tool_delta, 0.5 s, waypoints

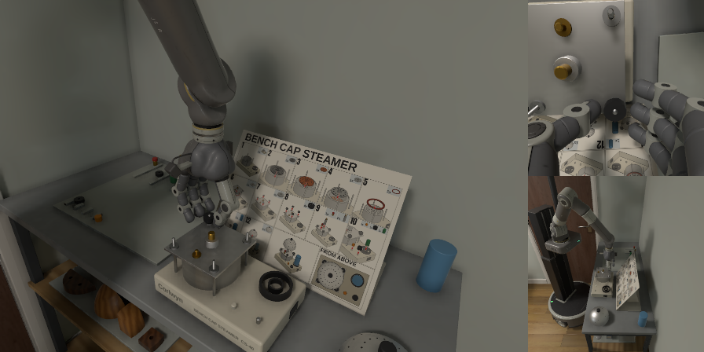R -94 401 592, 0 100 0, -78 0 62, 35, tips 0 -30 176, 30 28 178, 0 28 178, -30 28 178. Base. Camera 1342, 3 45 89, 100 -7 0

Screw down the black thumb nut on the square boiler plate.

R500501501500500495493t500504500i500496500m500496500r500496500 B500500500
